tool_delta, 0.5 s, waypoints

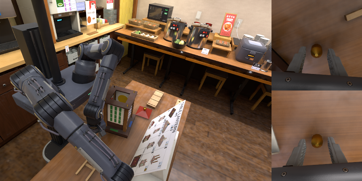R 10 746 206, 0 100 0, -42 0 -91, 42. L -145 746 491, 0 100 0, -82 0 -58, 42. Base. Camera 772, 7 61 79, 99 -11 0

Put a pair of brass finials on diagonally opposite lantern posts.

R500501512500500500477 L499500512500500500477 B500500500
